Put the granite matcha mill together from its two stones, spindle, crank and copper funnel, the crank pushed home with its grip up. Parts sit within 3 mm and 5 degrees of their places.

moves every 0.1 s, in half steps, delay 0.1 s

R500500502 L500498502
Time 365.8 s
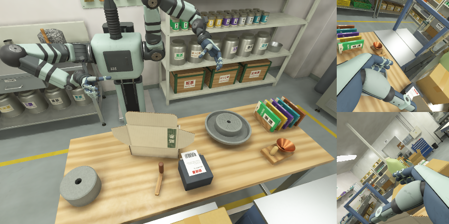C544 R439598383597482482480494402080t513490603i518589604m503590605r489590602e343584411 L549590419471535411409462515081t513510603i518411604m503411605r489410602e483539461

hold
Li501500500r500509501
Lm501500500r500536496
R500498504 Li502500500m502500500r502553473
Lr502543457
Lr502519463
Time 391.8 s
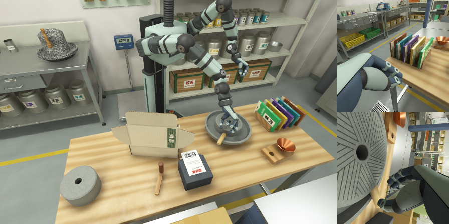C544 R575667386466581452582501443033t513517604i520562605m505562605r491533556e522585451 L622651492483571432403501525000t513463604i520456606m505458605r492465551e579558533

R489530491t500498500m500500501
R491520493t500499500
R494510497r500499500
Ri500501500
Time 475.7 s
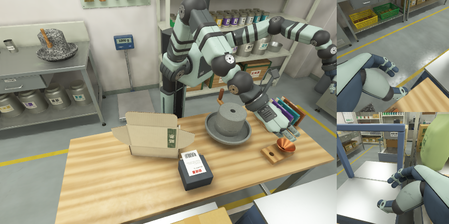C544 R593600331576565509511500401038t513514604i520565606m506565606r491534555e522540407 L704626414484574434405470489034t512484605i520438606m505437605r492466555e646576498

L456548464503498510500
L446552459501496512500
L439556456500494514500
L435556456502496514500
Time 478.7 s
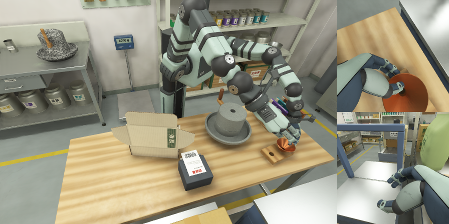C544 R593600331576565509511500401038t513514604i520565606m506565606r491534555e522540407 L658679376464566434425437479012t513472603i519448605m505446604r492466555e637603462

Lt500503501
hold
Lt500498500i500502500m500502500
Lt500494500i500505500m500505500
Li500505500m500505500
Lt500494500i500506500m500505500
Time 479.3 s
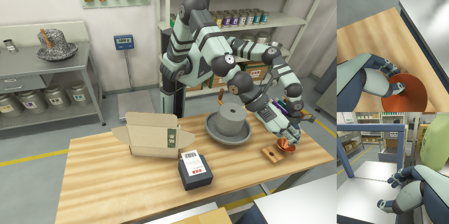C544 R593600331576565509511500401038t513514604i520565606m506565606r491534555e522540407 L658679375464566434425437479013t513473605i520448605m505448605r492466555e636604462

Lt500495500i500506500m500505500
Lt500495500i500506500m500506500
L498496504t500498499m500501499
L498480504t501494498i499502499m500503498r500500499
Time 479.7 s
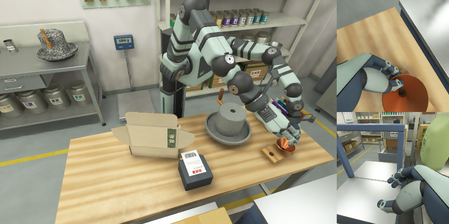C544 R593600331576565509511500401038t513514604i520565606m506565606r491534555e522540407 L658679375464566434425437479003t513468605i520454606m505452606r492466555e636604462

L498458504t501488495i498504497m500505496r500500498
L489438507500502498500t502485494i498504497m500507496r500500497
L478426513500506496500t502487495i499505498m499506497
L457424521499512494500i499506498m499507497r500500498e511452526
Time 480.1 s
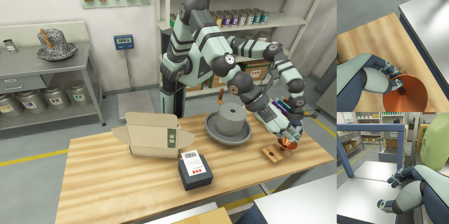C544 R593600331576565509511500401038t513514604i520565606m506565606r491534555e522540407 L657671376464566434425438479001t512467604i520454605m506453605r492466553e637598464

L440428529499518492500r500500498e512450534
L430432532499522490500r500500498e508452533
L428436532499524490500e502452531
L428438532501526490500r500500498e497452528
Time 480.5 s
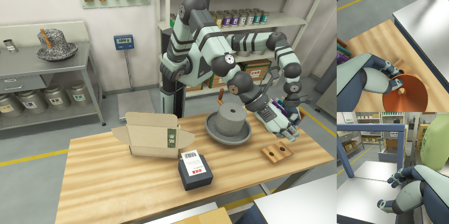C544 R593600331576565509511500401038t513514604i520565606m506565606r491534555e522540407 L645655381460568438419443489001t513467604i520454605m505453605r492466551e640586472

L426438529501526490500
L424438529499528490500
L424438531499528488500r500499498
L423442533499528488500
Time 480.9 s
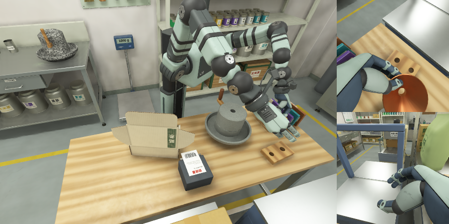C544 R593600331576565509511500401038t513514604i520565606m506565606r491534555e522540407 L628642387455571446414450506001t513467604i520454605m505453605r492466549e638575478

L420446533501528490500
L417454534501526490500
L415464536499526490500r500499499
L419480537499522490500e482478502
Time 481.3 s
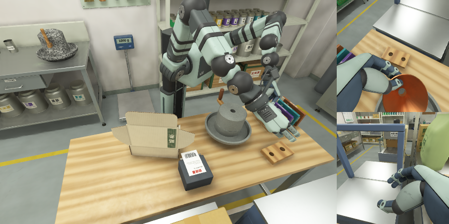C544 R593600331576565509511500401038t513514604i520565606m506565606r491534555e522540407 L611630395451576456413458524001t513467604i520454605m505453605r492465547e633565481

L425494535501518492500e483486492
L434506530501516494500
L449516524500512496500
L466524516500508498500
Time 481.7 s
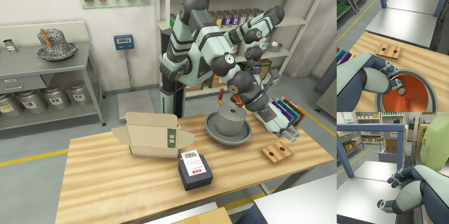C544 R593600331576565509511500401038t513514604i520565606m506565606r491534555e522540407 L594629402451579463415464537001t513467604i520454605m505453605r492464547e629561481

L481526510
L493518507500502500500
hold
R500498504
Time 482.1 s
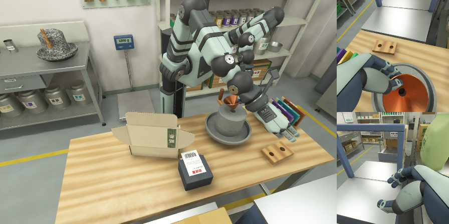C544 R593600331576565509511500401038t513514604i520565606m506565606r491534555e522540407 L589634404450580466416465540001t513467604i520454605m505453605r492464547e628561478

hold
hold
L502502500500500502500
L504504497500500504500
L504506497500500504500
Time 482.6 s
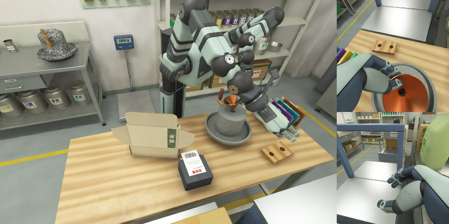C544 R593600331576565509511500401038t513514604i520565606m506565606r491534555e522540407 L589634404450579466416464540001t513467604i520454605m505453605r492464547e629562478

L504506498500500504500
L504504498500500504500
L504504497500500504500
L504506497500500504500
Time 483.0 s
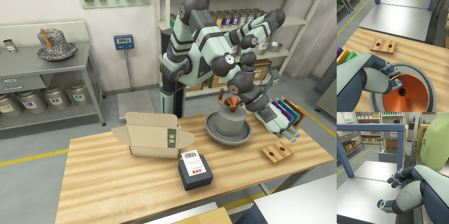C544 R593600331576565509511500401038t513514604i520565606m506565606r491534555e522540407 L590636403447578466417462540001t513467604i520454605m505453605r492464547e630564478

L504506498500500504500
L502506500
L500506502
L498504504500500502500
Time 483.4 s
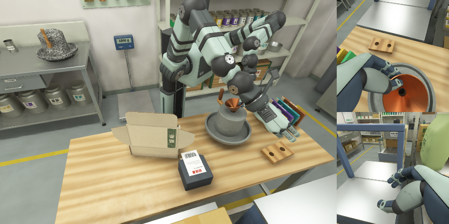C544 R593600331576565509511500401038t513514604i520565606m506565606r491534555e522540407 L591637402445576465418460541001t513467604i520454605m505453605r492464547e632566478

L495504505
L495502505502500502500
L495502505502500502500
L498504502503500508500
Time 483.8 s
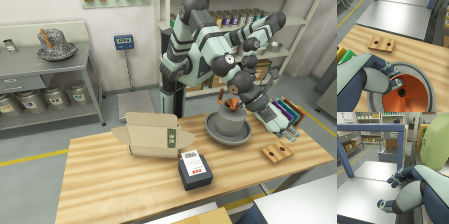C544 R593600331576565509511500401038t513514604i520565606m506565606r491534555e522540407 L591638402444576466419458540001t513467604i520454605m505453605r492464547e632566478

L504508498507500513500
L508508497508500515500
L506508499507500513500
L506508499507500513500
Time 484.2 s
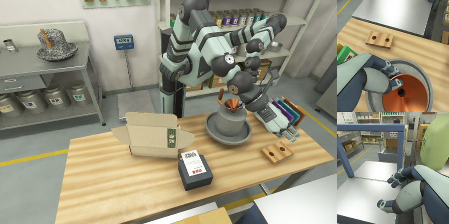C544 R593600331576565509511500401038t513514604i520565606m506565606r491534555e522540407 L591640402438572469422450538001t513467604i520454605m505453605r492464547e635569478

L506508499507500513500
L504508498507500513500
L504508498507500511500
L506510499505500511500
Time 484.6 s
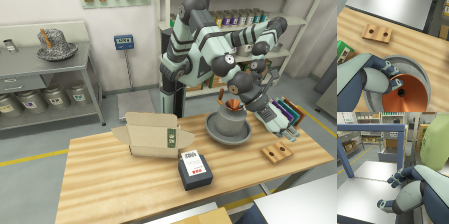C544 R593600331576565509511500401038t513514604i520565606m506565606r491534555e522540407 L592642401431567473428441535001t513467604i520454605m505453605r492464547e638573479

L504510498505500511500
L504508500505500509500
L502504500503500506500t501487496m499506498r500499500
hold
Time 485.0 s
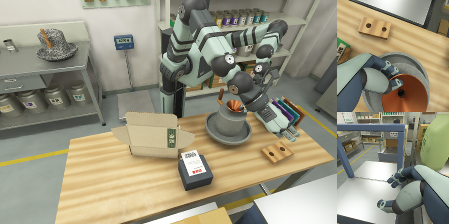C544 R593600331576565509511500401038t513514604i520565606m506565606r491534555e522540407 L593644401426563476432434533000t513467604i520454605m505453605r492464547e639576479

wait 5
L498500502
hold
hold
Lt501493498i499503499m500503499
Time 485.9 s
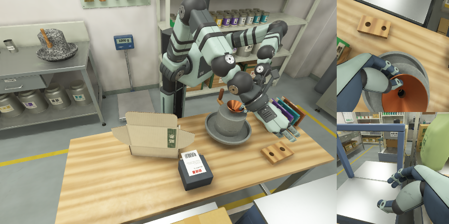C544 R593600331576565509511500401038t513514604i520565606m506565606r491534555e522540407 L594644400426562476433433532000t512467605i520454605m505453605r492463547e640576479

Lt500499500i500501500m500501500
Lt500501500i500499500m500499500
hold
Lt500500499i500499500m500499500
L500500502t500501500i500498500m500498500
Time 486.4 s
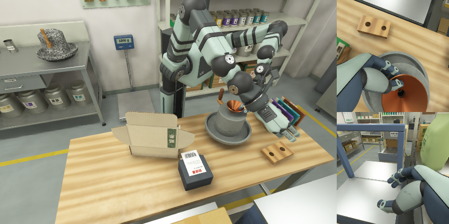C544 R593600331576565509511500401038t513514604i520565606m506565606r491534555e522540407 L593644400425562476433433532004t512469605i520453605m505452606r492463547e640576479

Lt500504500i500495500m500495500
Lt501509500i500493500m500493500r500501504
Lt501509499m500495500r500503505
Lt500504499m500498499r500502505
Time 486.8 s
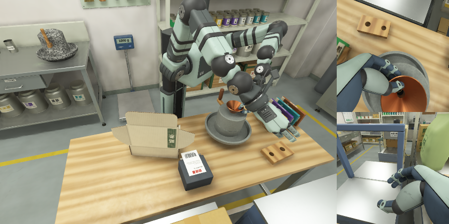C544 R593600331576565509511500401038t513514604i520565606m506565606r491534555e522540407 L593644400425562476433433532012t512473605i520449605m505447606r492464547e640577479

Lr500501505
Lt500499500
Lm501500500r500500503
hold
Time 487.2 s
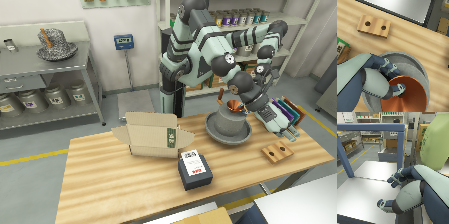C544 R593600331576565509511500401038t513514604i520565606m506565606r491534555e522540407 L594644400426562476433433532019t512477604i520446605m505445605r492466554e640577479

hold
Lt500499500
L500498502t500501500i500498500m500498500
L513488506t500505500i500494500m500495500
L529474512t500509500i500491500m500492500
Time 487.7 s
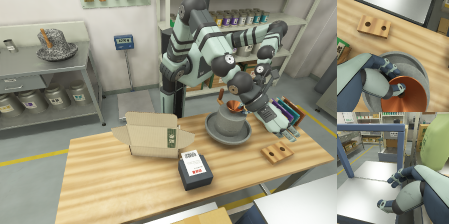C544 R593600331576565509511500401038t513514604i520565606m506565606r491534555e522540407 L594644400425562476433433533020t512477604i520445605m506444605r492466556e640577479

L543462513t500511500i500489500m500490500e511492529
L551456510t500511500i500489500m500489500e509492529
L552460504t500511500i500489500m500489500
L544464501t500511500i500489500m500489500
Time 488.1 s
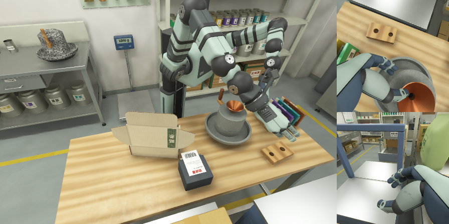C544 R593600331576565509511500401038t513514604i520565606m506565606r491534555e522540407 L604636402426562476433433532045t512489604i520431606m506432605r492466556e641574485

L536470500t500512500i500489500m500489500
L528478499t500512500i500489500m500489500
L516486500t500511499i500490499m500489500
Lt500508498i500493498m500491500
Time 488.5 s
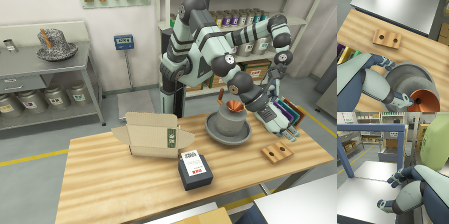C544 R593600331576565509511500401038t513514604i520565606m506565606r491534555e522540407 L612630402426562476433433532075t512504605i520416606m506417605r492466556e641572488

L500498504t500505499i500496499
hold
hold
hold
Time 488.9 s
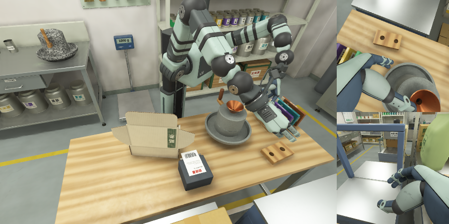C544 R593600331576565509511500401038t513514604i520565606m506565606r491534555e522540407 L612630402426562476433433532081t512511603i520410604m506410605r492466556e641572489

hold
hold
hold
hold
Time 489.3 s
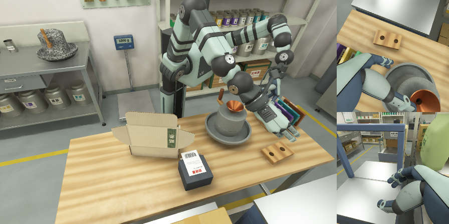C544 R593600331576565509511500401038t513514604i520565606m506565606r491534555e522540407 L612630402426562476433433532081t512511603i520411604m506410605r492466556e641572489

hold
hold
hold
hold
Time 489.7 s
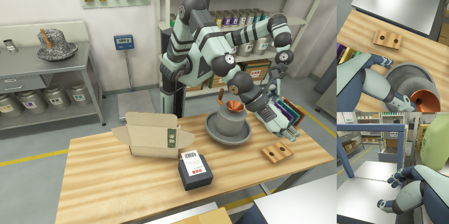C544 R593600331576565509511500401038t513514604i520565606m506565606r491534555e522540407 L612630402426562476433433532081t512511603i520411604m506410605r492466556e641572489

done
